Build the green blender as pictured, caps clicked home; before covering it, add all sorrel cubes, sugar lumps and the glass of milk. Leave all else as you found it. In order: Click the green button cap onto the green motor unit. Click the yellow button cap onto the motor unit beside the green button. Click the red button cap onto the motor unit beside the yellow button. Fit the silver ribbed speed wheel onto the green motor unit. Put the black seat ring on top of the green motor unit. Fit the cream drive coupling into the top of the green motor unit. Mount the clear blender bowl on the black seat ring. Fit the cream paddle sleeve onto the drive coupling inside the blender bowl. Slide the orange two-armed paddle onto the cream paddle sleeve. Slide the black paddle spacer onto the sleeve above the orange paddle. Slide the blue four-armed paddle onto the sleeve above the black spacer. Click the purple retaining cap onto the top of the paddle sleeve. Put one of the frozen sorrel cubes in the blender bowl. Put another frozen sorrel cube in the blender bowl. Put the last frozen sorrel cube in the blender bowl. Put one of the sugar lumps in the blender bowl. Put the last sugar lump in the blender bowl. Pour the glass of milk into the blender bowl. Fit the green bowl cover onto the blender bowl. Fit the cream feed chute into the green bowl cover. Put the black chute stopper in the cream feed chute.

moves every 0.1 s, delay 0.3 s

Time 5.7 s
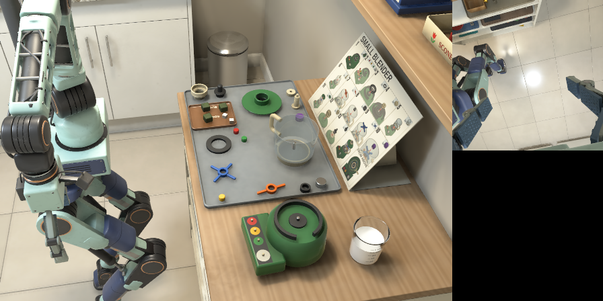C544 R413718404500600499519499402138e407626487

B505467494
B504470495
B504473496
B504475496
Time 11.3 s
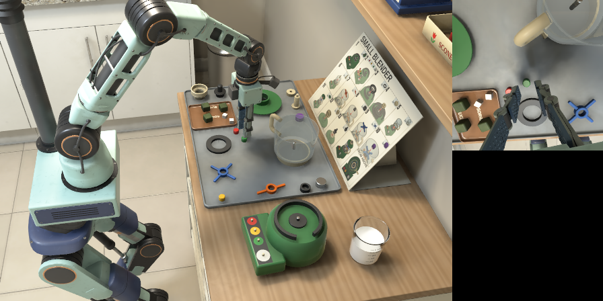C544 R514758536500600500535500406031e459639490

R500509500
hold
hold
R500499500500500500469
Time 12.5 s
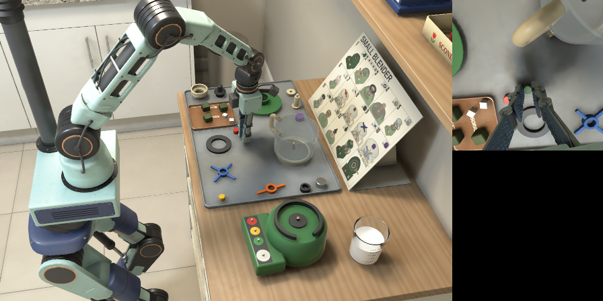C544 R514765537500600500535500406017e462642491

R501485485
R502480469
R503478455500502500500
R503477447
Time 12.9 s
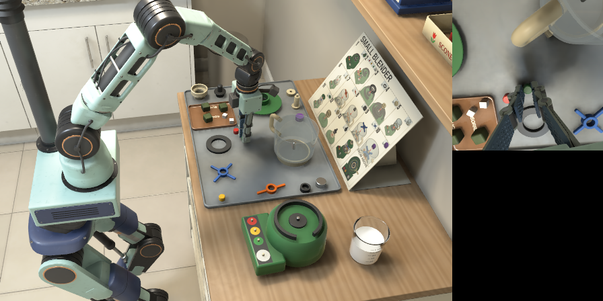C544 R514763535500600500535500406017e460640489

R503477444500502500500
R504478442500502500500
R504479441499502501500
R505482440499502501500e485494480
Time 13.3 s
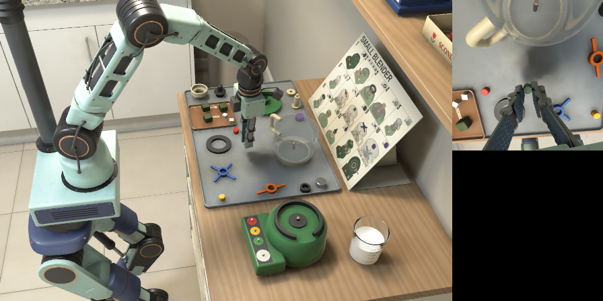C544 R515753515501600501533500405017e451633479

R505485441499502500500
R504488439500503500500
R504490438
R505493437499502500500
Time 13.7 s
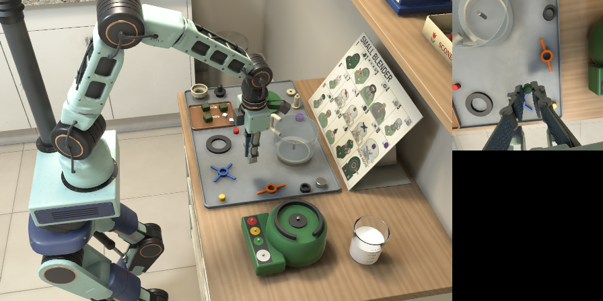C544 R517745489500600500530500404017e443630471

R504496438499503500500
R504498438
R504500440499502500500
R504504448499502500500
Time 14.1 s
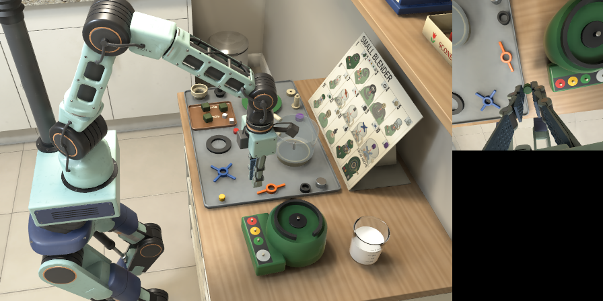C544 R519740462500600501526501403017e442630463

R503509458499502500500
R502517475
R501522489
R501518498
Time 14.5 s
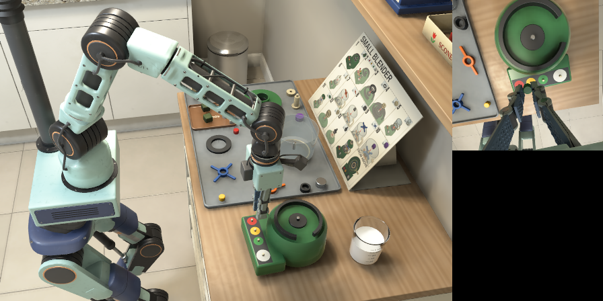C544 R520741438500600501523501403017e445633455

R500510501
hold
hold
hold
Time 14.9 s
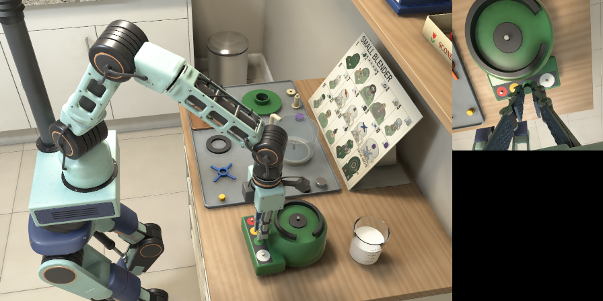C544 R521749433500600500522500403017e448636453

R498504499
R497508498
R497510498
R499509500
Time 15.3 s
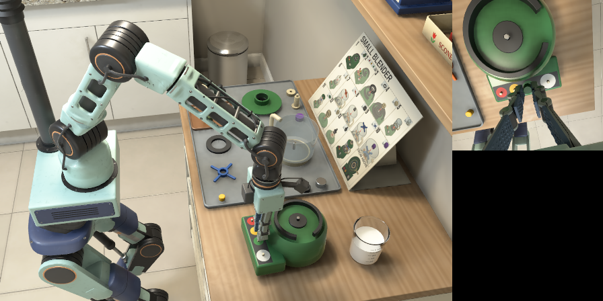C544 R520750433500600500522500403017e448636453

R500508501
R500508500
R500508500e502503494
R500511500
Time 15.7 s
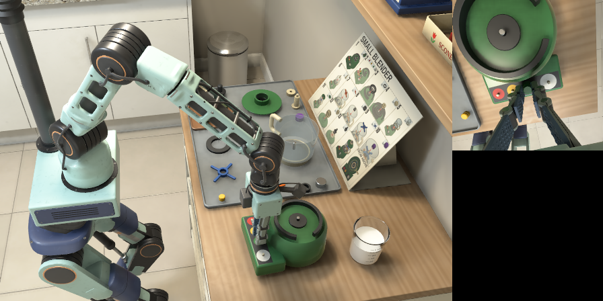C544 R520754432500600500522500403017e449637452

R500514500501500500500
R500517500
hold
hold
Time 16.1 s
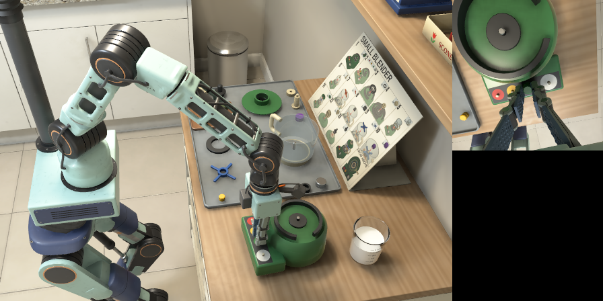C544 R519754432501600500522500403017e449637451

R500510500
R500504500
R500501500
R500500500500500500510
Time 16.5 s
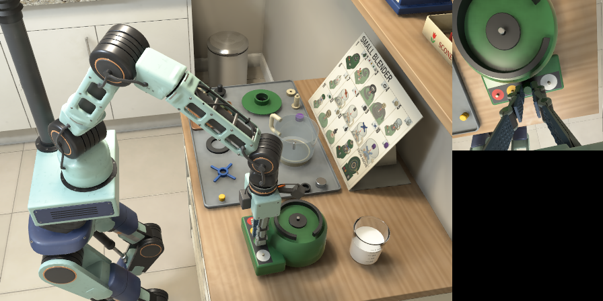C544 R519754432501600500522500403017e449637451

R500499500500500500505
hold
hold
R500499500
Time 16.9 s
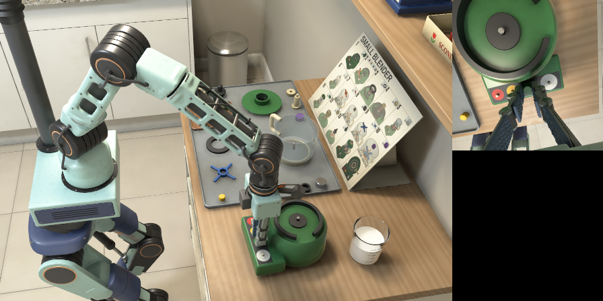C544 R519754432500600500522500403027e448637451

R498491504
R496484509500502500500
R491485517500510500500
R487492524500519501500
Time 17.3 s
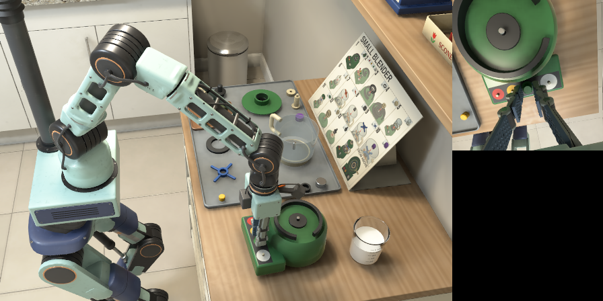C544 R519752433500600500522500403022e447636452

R482498532500525501500
R480501540500528500500
R478503542500529500500
R478503541500528501509
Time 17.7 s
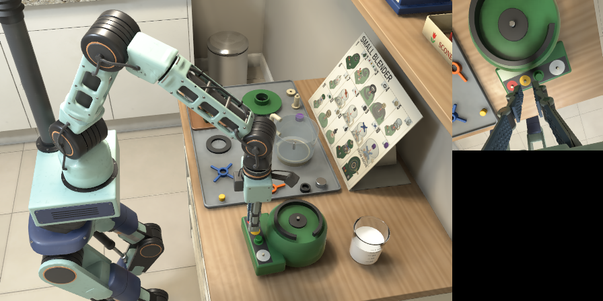C544 R514748443500600500498500400022e442631459

R478504541501528501500
R478504542501528500500
R480504538500528500500
R484505531500526501500
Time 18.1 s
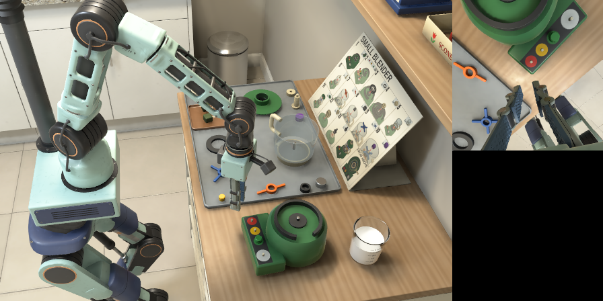C544 R504750461500600500456500410031e435626469

R488509523501517501500
R491513516501507500500
R495511508
R499507502
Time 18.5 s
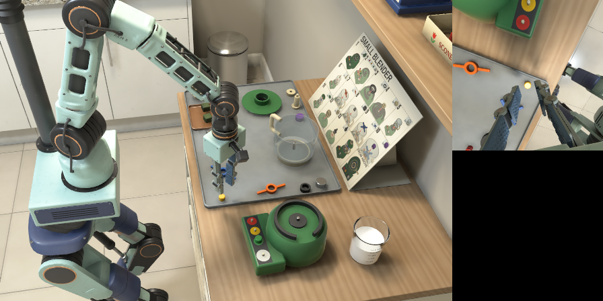C544 R497752476501600500428500431031e431625475

R500504500
hold
hold
hold
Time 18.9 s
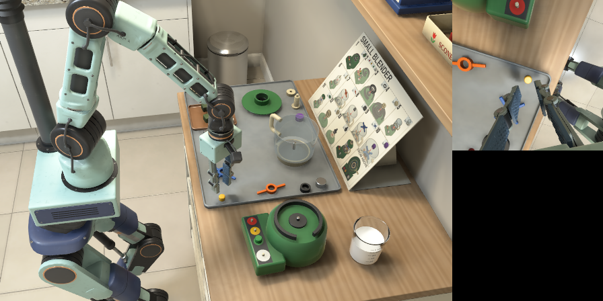C544 R496756478501600500427501432031e432625475

R500507499500501501500
R499514498
R499519499
R499519499
R500515500
